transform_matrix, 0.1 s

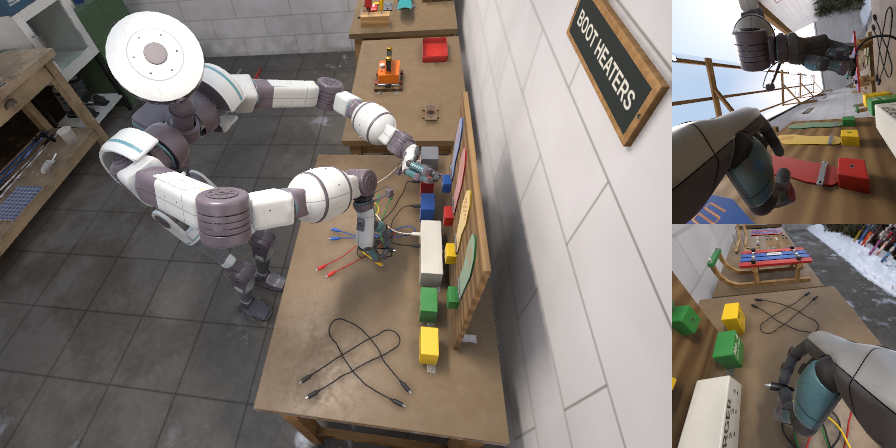R 803 -52 121, 49 19 -85, -17 -93 -31, 0, tips 25 42 134, 32 68 136, 9 55 79. L 901 173 255, 93 -36 -7, 26 78 -57, 11, tips 24 -36 133, 26 -80 136, 9 -54 93. Base. Camera 1019 -695 1127, -32 54 -78, 92 38 -11
right matrix: 0.856 -0.174 0.486 0.803 -0.300 -0.934 0.194 -0.052 0.420 -0.312 -0.852 0.121; gripper: 0.000; thumb: 0.025 0.042 0.134; index: 0.032 0.068 0.136; middle: 0.009 0.055 0.079
left matrix: -0.257 0.262 0.930 0.901 -0.516 0.777 -0.361 0.173 -0.817 -0.572 -0.065 0.255; gripper: 0.011; thumb: 0.024 -0.036 0.133; index: 0.026 -0.080 0.136; middle: 0.009 -0.054 0.093
base: 0.000 0.000 0.000

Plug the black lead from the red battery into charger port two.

right matrix: 0.913 0.071 0.401 0.814 -0.096 -0.919 0.382 -0.023 0.396 -0.388 -0.832 0.092; thumb: 0.027 0.054 0.128; index: 0.030 0.055 0.129
left matrix: -0.257 0.261 0.930 0.902 -0.516 0.777 -0.361 0.173 -0.817 -0.573 -0.065 0.255; middle: 0.009 -0.055 0.093
